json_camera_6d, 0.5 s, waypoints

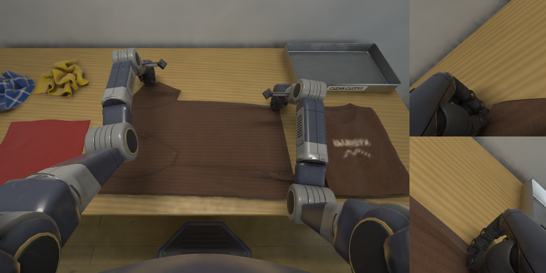R 276 -120 797, 0 49 87, 0 -87 49, 0, tips 15 37 125, 22 51 126, 8 50 125, -12 47 122, -28 48 109. L -227 -233 861, 0 49 87, 0 87 -49, 0, tips 15 -44 124, 23 -53 126, 5 -44 124, -13 -47 122, -27 -49 109. Base. Head 0 60. Camera 1449, 0 -50 -87
{"right": {"position": [0.276, -0.120, 0.797], "rotation": [-1.000, -0.001, 0.000, 0.001, -0.869, 0.494], "gripper": 0.000, "thumb": [0.015, 0.037, 0.125], "index": [0.022, 0.051, 0.126], "middle": [0.008, 0.050, 0.125], "ring": [-0.012, 0.047, 0.122], "little": [-0.028, 0.048, 0.109]}, "left": {"position": [-0.227, -0.233, 0.861], "rotation": [1.000, 0.000, -0.001, 0.000, 0.870, -0.492], "gripper": 0.000, "thumb": [0.015, -0.044, 0.124], "index": [0.023, -0.053, 0.126], "middle": [0.005, -0.044, 0.124], "ring": [-0.013, -0.047, 0.122], "little": [-0.027, -0.049, 0.109]}, "base": [0.000, 0.000, 0.000], "head": [0.000, 1.050]}

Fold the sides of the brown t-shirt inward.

{"right": {"position": [0.275, -0.122, 0.788], "rotation": [-1.000, -0.001, -0.001, 0.000, -0.867, 0.499], "gripper": 0.000, "thumb": [0.021, 0.078, 0.102], "index": [0.018, 0.028, 0.114], "middle": [0.005, 0.039, 0.119], "ring": [-0.012, 0.047, 0.122], "little": [-0.028, 0.048, 0.109]}, "left": {"position": [-0.227, -0.239, 0.834], "rotation": [1.000, 0.001, 0.001, 0.000, 0.868, -0.497], "gripper": 0.000, "thumb": [0.021, -0.081, 0.102], "index": [0.019, -0.030, 0.115], "middle": [0.005, -0.036, 0.119], "ring": [-0.013, -0.048, 0.122], "little": [-0.027, -0.049, 0.109]}, "base": [0.000, 0.000, 0.000], "head": [-0.001, 1.051]}
